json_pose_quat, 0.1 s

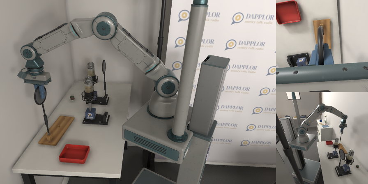R 584 318 290, 0 1 -100, 92 39 0, 7. Base. Camera -245 837 786, 42 -78 -47, -87 -50 4
{"arm": {"position": [0.584, 0.318, 0.290], "rotation": [0.003, -0.552, -0.834, -0.002], "gripper": 0.007}, "base": [0.000, 0.000, 0.000]}

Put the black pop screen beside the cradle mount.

{"arm": {"position": [0.580, 0.315, 0.318], "rotation": [0.003, -0.552, -0.834, -0.003], "gripper": 0.000}}
